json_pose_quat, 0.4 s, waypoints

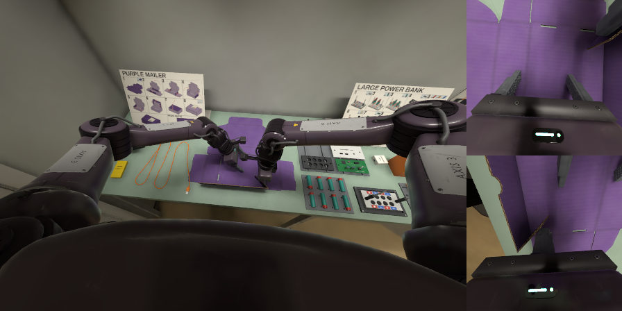R 415 -89 55, 0 0 -100, 100 0 0, 0. L 502 1 18, 1 -54 -84, -100 -1 0, 89. Base. Head 6 58. Camera 122 7 697, 52 5 -85, 10 -100 0
{"right": {"position": [0.415, -0.089, 0.055], "rotation": [0.001, 0.706, 0.708, -0.002], "gripper": 0.000}, "left": {"position": [0.502, 0.001, 0.018], "rotation": [0.197, 0.682, -0.676, 0.200], "gripper": 0.089}, "base": [0.000, 0.000, 0.000], "head": [0.099, 1.021]}

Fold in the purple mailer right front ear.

{"right": {"position": [0.385, -0.065, 0.042], "rotation": [0.000, 0.706, 0.708, -0.001]}, "left": {"position": [0.497, 0.002, 0.004], "rotation": [0.192, 0.682, -0.679, 0.192], "gripper": 0.090}, "head": [0.097, 1.020]}
